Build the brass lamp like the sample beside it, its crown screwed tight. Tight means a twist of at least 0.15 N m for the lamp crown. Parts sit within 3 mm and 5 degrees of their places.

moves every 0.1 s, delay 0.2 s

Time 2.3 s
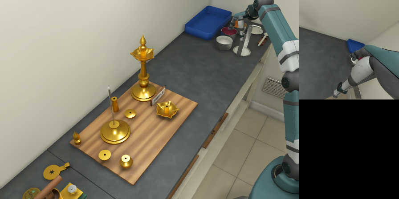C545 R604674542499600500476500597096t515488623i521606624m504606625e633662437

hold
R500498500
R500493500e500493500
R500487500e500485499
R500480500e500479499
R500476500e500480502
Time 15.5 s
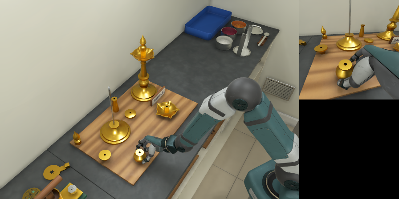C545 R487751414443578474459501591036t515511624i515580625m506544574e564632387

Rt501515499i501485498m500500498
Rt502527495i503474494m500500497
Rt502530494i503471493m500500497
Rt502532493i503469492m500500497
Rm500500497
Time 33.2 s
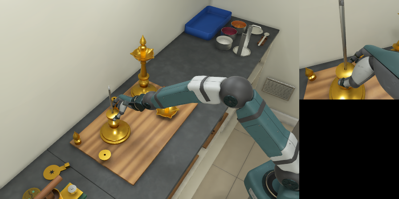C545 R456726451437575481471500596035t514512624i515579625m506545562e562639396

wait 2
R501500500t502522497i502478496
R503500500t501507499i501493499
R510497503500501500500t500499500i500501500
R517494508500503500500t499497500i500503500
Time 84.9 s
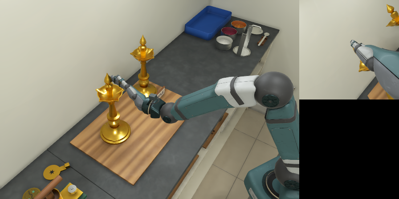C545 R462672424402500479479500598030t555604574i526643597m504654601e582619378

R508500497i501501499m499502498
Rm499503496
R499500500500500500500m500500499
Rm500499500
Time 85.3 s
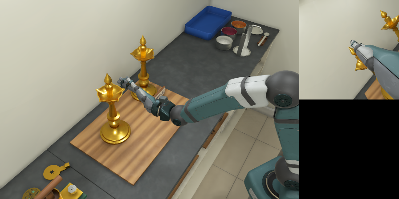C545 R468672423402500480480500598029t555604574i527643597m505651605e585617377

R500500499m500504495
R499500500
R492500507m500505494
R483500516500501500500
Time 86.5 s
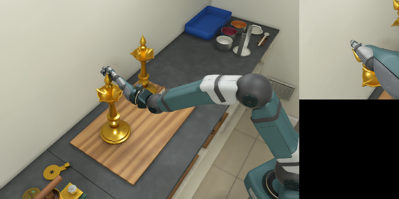C545 R447672440401500483483500599029t555604574i527644597m504652604e569628386

R508499476500498500500m501500499
R512498477500498500500m501497503
R514499479m501496503
R514498479501498500500m502496503
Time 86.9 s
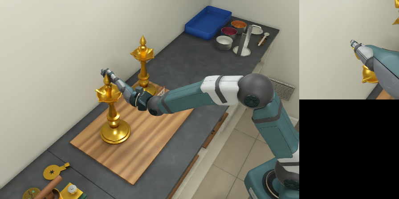C545 R450672434402500481481501598031t555604574i527644597m503656599e573625383

R513497477m504496503
R512497479m505497501
R512497493501500501500m506495503
R509498509501502501500m506496501
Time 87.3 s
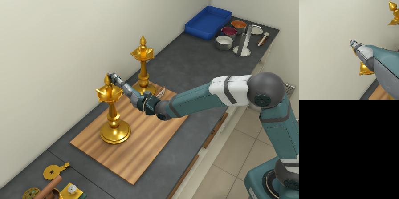C545 R457673428402500479479501598032t555604574i527646594m500656599e578621380

R495499520501503500500i499499502m506497502
R479500524m502501500
R470501528501502500500i500499500m499502500
R470500527m498501501
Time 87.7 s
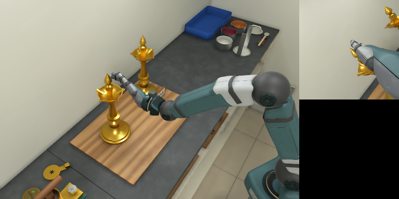C545 R457672432402500482482500598029t555604574i527644597m507653600e575623382

R478500513500500500500i500500499m498499502
R487500496500498500500
R498500484500498500500
R507500480500498500500m500500501
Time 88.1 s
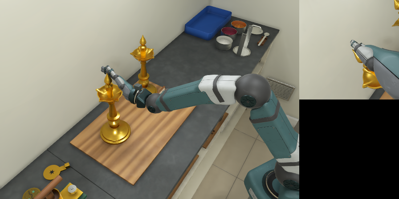C545 R446672440401500483483500599029t555604574i527643597m505654601e569628386

R511500478500498500500m500500501
R512499479500498500500
R513499479500498500500m500496505
R513499479m501495507
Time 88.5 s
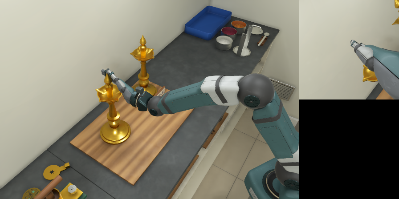C545 R450673434402500481481500598032t555604574i527643596m504658595e572625383

R514499478501498500500i500499502m502492510
R513499481i499499502m503491511
R513499495500501500500
R510499510500503500500i499496505m505492510
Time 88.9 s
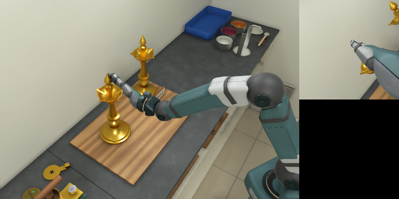C545 R456673427402500479479500598034t555604574i528647593m501658596e577621380

R495498520i500498502m505492509
R479499524501502500500
R470501528m500502498
R470501527500502500500i500501499m498504495
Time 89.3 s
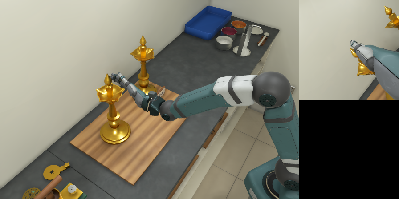C545 R457672432402500482482500598027t555604574i527643598m506649607e575623383

R478500513500500500500m498504495
R487500496500499500500
R498500484500498500500
R507499480500498500500m500499502
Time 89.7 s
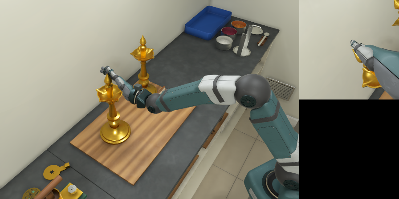C545 R446673440402500483483500598029t555604574i527644597m505652603e569628386

R511499479500498500500m500499502
R512499478500498500500m500499502
R513499479m501497504
R514498479501498500500m502496506
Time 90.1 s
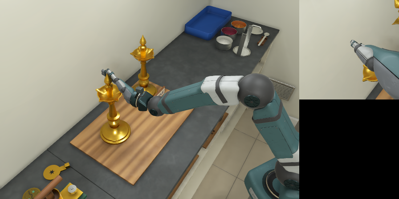C545 R450673434402500481481500598032t555604574i527644596m503658596e572625383

R515499479i499497503m503495507
R515499479501498500500i498496505m504494508
R520499483501499500500i498496505m505492511
R525498488501500500500i497494507m506492511
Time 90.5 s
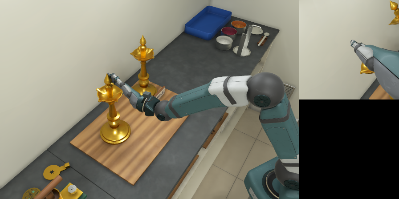C545 R456673427402500479479500598034t555604574i528647592m501659594e577621380

R525498492i499498502m506491511
R521499494500501500500i500501500m503496504
R512501497m499502498
R505500498i501501499m497503496
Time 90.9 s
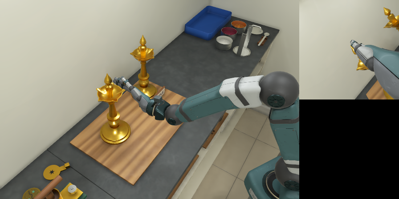C545 R466672423402500479479500598027t555604574i526642598m507650606e584618377

hold
hold
Ri500499500m500501499
R499500499
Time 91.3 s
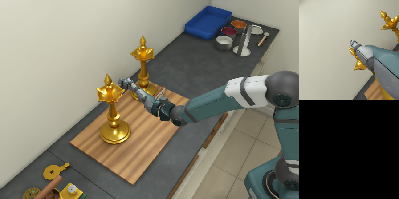C545 R468672423402500480480500598028t555604574i526642599m504653603e585617377

R499501499i500499500
R499501499i500504495
R499500499500500500500
hold
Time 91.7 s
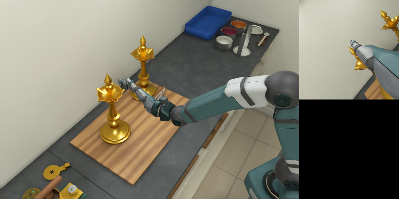C545 R468673423402500480480500598027t555604574i526638603m504654602e585617377

Ri501504495
hold
Rt503499501i500502497
Rt519482512i498493507m500493507
Rt521453530i497481516m500479516
Rt500425544i496473519m500467519
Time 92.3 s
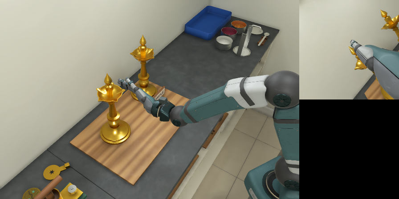C545 R468672422402500479479500598029t558603575i526640601m504653602e585617377

Rt457411539i497475514m500466514
Rt446429522i498484508m500477508
Rt455459504m500486503
Rt478480497
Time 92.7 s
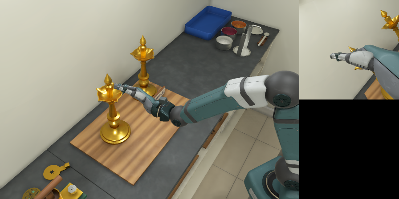C545 R468672422402500479479500598080t550518624i522610622m505616623e585617377

hold
Rt496496499
R498500500500500498500t497512501i500488501m499488500
R495500501501500495500t498512501m499487500
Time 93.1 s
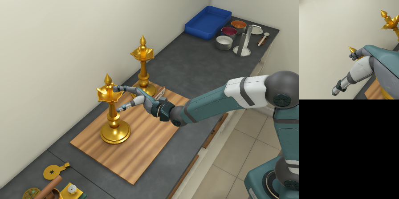C545 R468672422402500479479500598096t517489623i521606624m505607625e585617377

R491499502502499490500t499513500i500487500m500488500
R487499502503499485500t500510500i500489500m500488500
R485499503504498482500t500512500i500488500m500488500
R484499503504497481500t500507500i500495500m500489500
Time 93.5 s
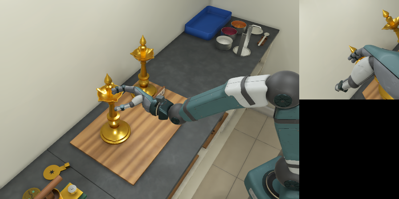C545 R465673423403511479479500598075t515502624i521591625m504593625e586617376

R484499503505497481500t500505500i500495500m500495500
R484499504505496482500t500501500i500498500m501500500
R484499504505495482500t500509500i500492500m500498500
R483500504505495482500t500503500i500498500m500498500
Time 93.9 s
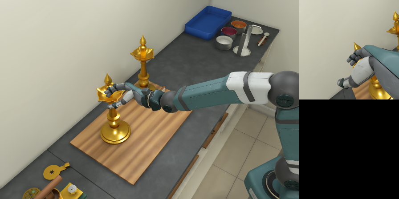C545 R458674424410537477475500597055t515511624i521582625m504581625e585617376

R483500504505494482500t501510499i500493499m500495499
R483501504506493482500t500497500i500503500m499500500
R484501505506492483500m500501500
R485501506507491484500
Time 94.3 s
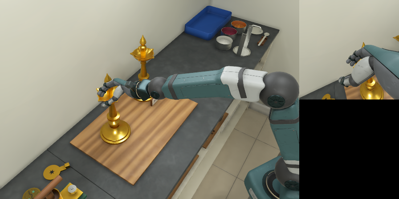C545 R452674425425561473467500594043t516519624i521576625m504578625e579620379

R488501508507491485500
R492502510507491485500
R497503512508490486500
R500502512508489486500
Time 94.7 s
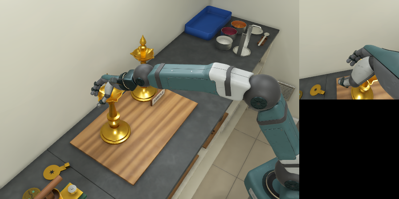C545 R447676428445579472455500589052t515513625i521580625m504580625e570626383

R501502512508489487500
R502502512509488488500
R502502511509487489500
R503502510509487489500
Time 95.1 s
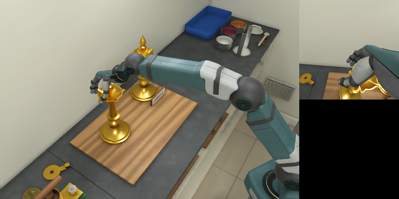C545 R447678433466591476441500581052t515513625i521580625m504580625e564632387

R503502509509486490500
R503502509509486491500
R503502509510485492500
R503502508510485492500
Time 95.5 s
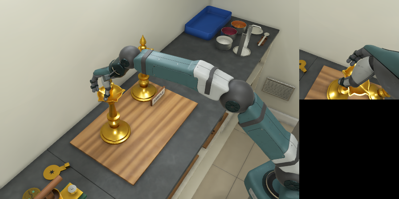C545 R449679437485598484426500568052t515513625i521580625m504580625e560638390

R503502508510485493500
R503502508510485494500
R503502507511485494500
R503502507511485495500
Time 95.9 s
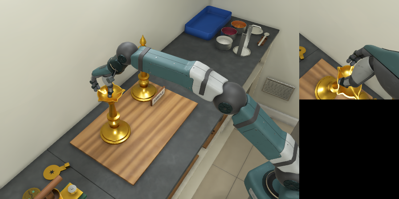C545 R451680442498600497413500550052t515513625i521580625m504580625e557641392

R504502507511485496500
R505502507512485496500
R505502507512485497500
R504503508512486497500
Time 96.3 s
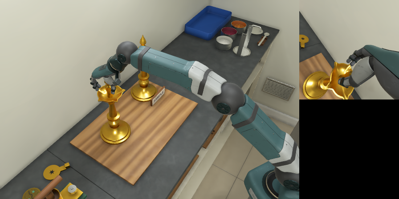C545 R453681445504599513405500530052t515513625i521580625m504580625e558641393

R504502507511488498500
R504502506509490499500
R503501504506494499500
hold
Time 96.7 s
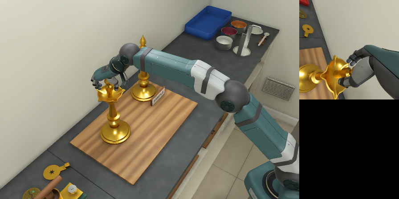C545 R454681449503595530401500511052t515513625i521580625m504580625e560638392

R500500501501499500500
hold
hold
R500501500t500506500i500495500m500495500
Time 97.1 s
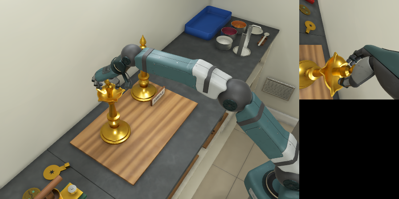C545 R455682450502594534400500506052t515513625i521580625m504580625e561637392

R500502500
Ri500495500
R500499500t500504500i500495500m500496500
Rt500504500i500495500m500496500
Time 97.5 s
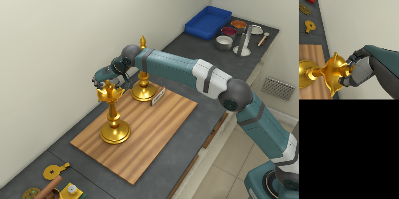C545 R455682450502594534400500506042t515518625i521576625m504576625e561637392

Rt500504500i500495500m500496500
Rt500505500i500495500m500496500
Rt500505500i500495500m500496500
Rt500505500i500495500m500496500
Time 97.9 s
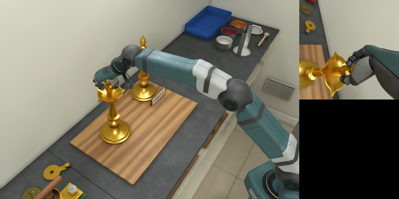C545 R455682450502594534400500507033t515522625i521570625m504571625e561637392

Rt500499500i500495500m500496501
Ri500499500m500496501
Rm500495500
Rm500494499
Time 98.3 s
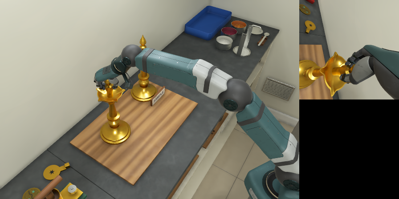C545 R455682450502594534400500507028t515523625i521566626m504566626e561637392

R501500500499501500500t501513497i500491498m500496498
R501499500496505500500t502524493i499484495m500493496
R500499501492509501500t503532489i499480493m500490495
R500499501491511501500t503529490m500489496
R500499502491512502500t503526491i499483493m501490496
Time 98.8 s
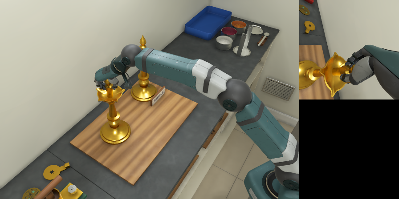C545 R455682450503595530401500511023t515526624i521564625m504565625e560639393

R501499502491512502500t504528490i499482493m501489496
R501499502491512502500t505529490
R501499501493509502500i498482493
R501499501496507502500
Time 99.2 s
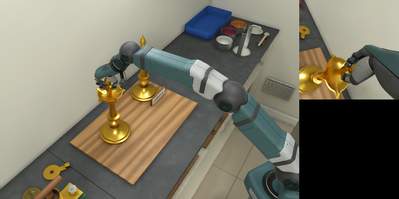C545 R454682450505598517404500527023t513526624i522563625m504565625e558642394

R501499500497505502500
R501499500497505501500
R501499501497505501500t507530489
R501499501497505501500
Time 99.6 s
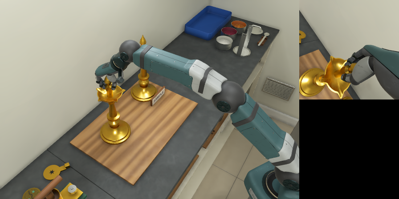C545 R454682450503599510407499536023t513526624i521563625m504565625e558642395

R501499500497505501500
R501499500497505501500
R501499500497505502500
R501499500497505502500
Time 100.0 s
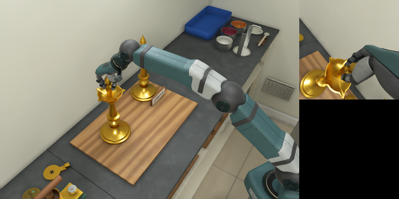C545 R454682450502600505409500542023t513526624i521563625m504565625e557643395

R501499500497505501500
R501499500497505501500t508529489
R501499500497505502500
R500500500501499500500
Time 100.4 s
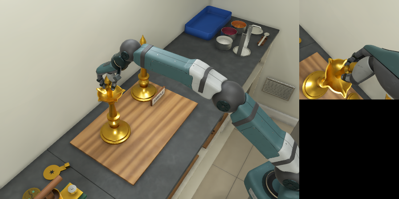C545 R454682450501600501412500548023t513526624i521563625m504565625e558643395

R500500499
hold
hold
hold
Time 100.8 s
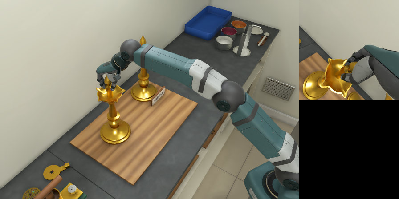C545 R454682450500600502412499548022t515526624i521563625m504565625e558642395

R500499500497505501500
R501499501494510503500
R501499501493512504500
R501499501493512504500
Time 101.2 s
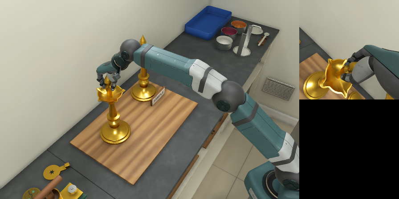C545 R454682450499600498415500553022t514526624i521563625m504565625e558642396

R501499500493512505500
R502499500493511505500
R502500500494511505500
R502500500494511506500
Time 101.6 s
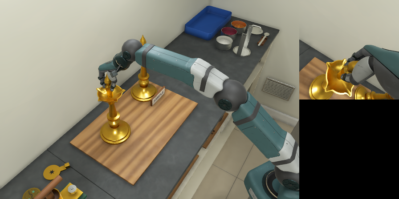C545 R454682450491599489425500566022t513527624i521563625m504565625e559640395

R502499500494511506500t509529490i499482493
R502500500494510506500
R502500500494510506500
R502500500495509506500
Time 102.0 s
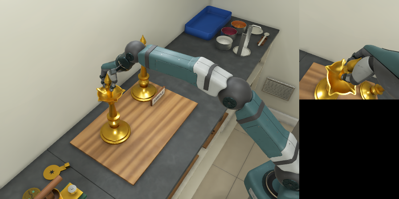C545 R454682450481597483435500576022t513527624i521562625m504566625e562637394

R502500500497506504500
Rt511529490
hold
R501499500499501500500
